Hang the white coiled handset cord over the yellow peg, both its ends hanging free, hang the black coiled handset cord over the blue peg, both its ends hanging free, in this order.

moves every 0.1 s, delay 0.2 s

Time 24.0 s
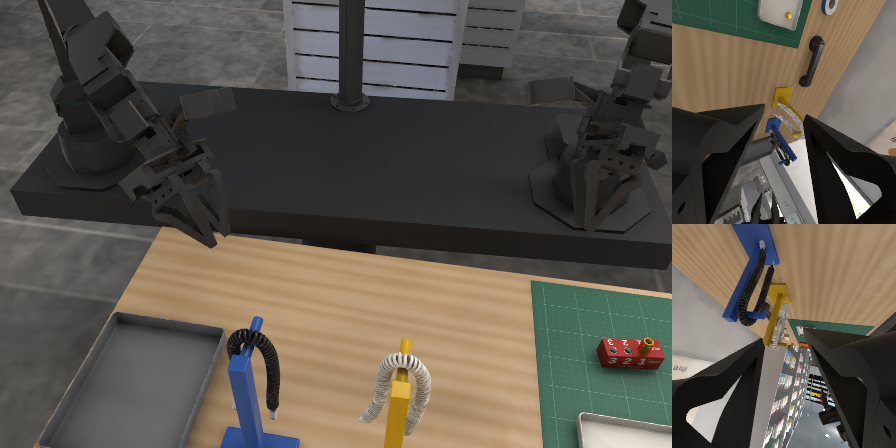C543 R464619374557568453526539588038 L569614371470581449483443420038

hold
hold
hold
hold
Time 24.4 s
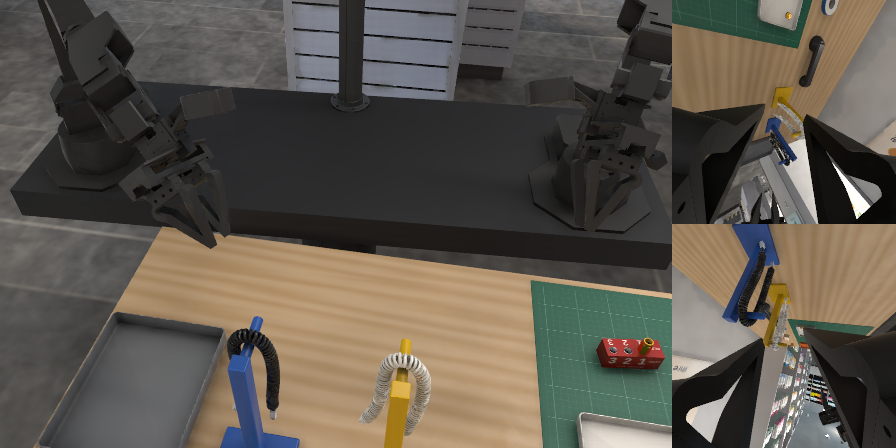C543 R464619374557568453526539588038 L569614371470581449483443420038

hold
hold
hold
hold
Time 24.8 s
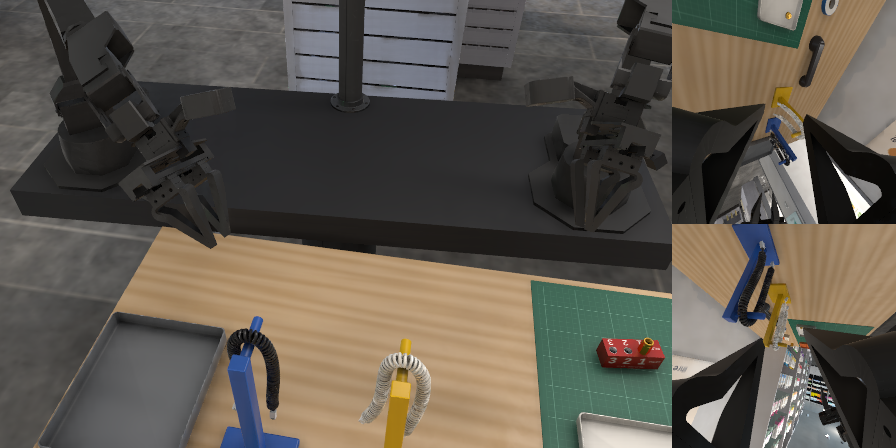C543 R464619374557568453526539588038 L569614371470581449483443420038

hold
hold
hold
hold
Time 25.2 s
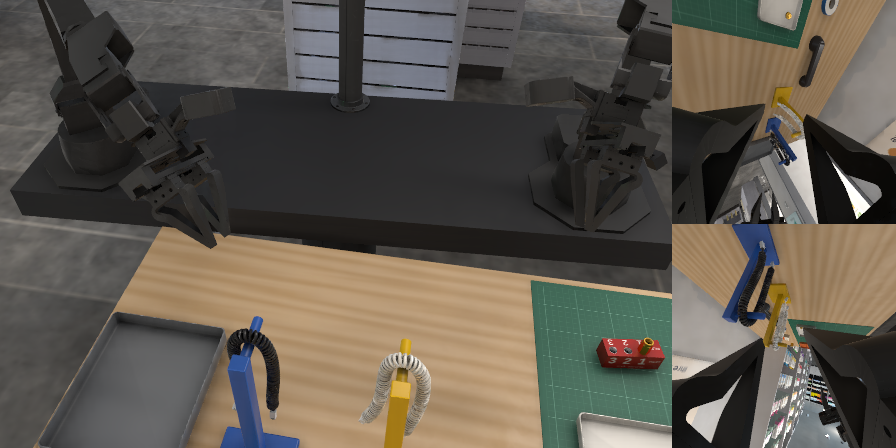C543 R464619374557568453526539588038 L569614371470581449483443420038

done
